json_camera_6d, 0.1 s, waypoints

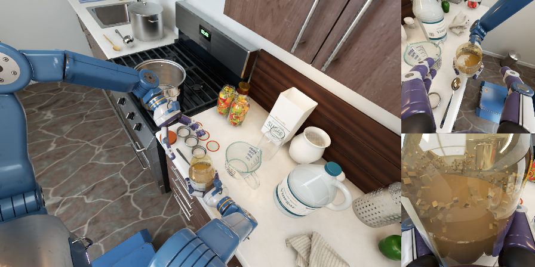R -10 158 712, -57 -49 66, 82 -42 40, 57, tips 0 -45 143, 12 30 144, -12 29 145. L -46 32 620, 57 82 10, -64 52 -57, 122, tips 0 70 146, 12 -69 147, -12 -69 147. Camera 1681, 8 -61 -79
{"right": {"position": [-0.010, 0.158, 0.712], "rotation": [-0.076, -0.766, -0.638, 0.815, -0.416, 0.403], "gripper": 0.057, "thumb": [0.000, -0.045, 0.143], "index": [0.012, 0.030, 0.144], "middle": [-0.012, 0.029, 0.145]}, "left": {"position": [-0.046, 0.032, 0.620], "rotation": [0.511, -0.261, -0.819, -0.644, 0.516, -0.565], "gripper": 0.122, "thumb": [0.000, 0.070, 0.146], "index": [0.012, -0.069, 0.147], "middle": [-0.012, -0.069, 0.147]}}

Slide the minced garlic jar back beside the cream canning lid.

{"right": {"position": [-0.009, 0.159, 0.710], "rotation": [-0.078, -0.764, -0.641, 0.815, -0.419, 0.400], "gripper": 0.042, "thumb": [0.000, -0.006, 0.134], "index": [0.012, 0.000, 0.136], "middle": [-0.012, -0.001, 0.136]}, "left": {"position": [-0.046, 0.032, 0.620], "rotation": [0.514, -0.260, -0.817, -0.645, 0.511, -0.568], "gripper": 0.122, "thumb": [0.000, 0.069, 0.146], "index": [0.012, -0.069, 0.147], "middle": [-0.012, -0.069, 0.147]}}
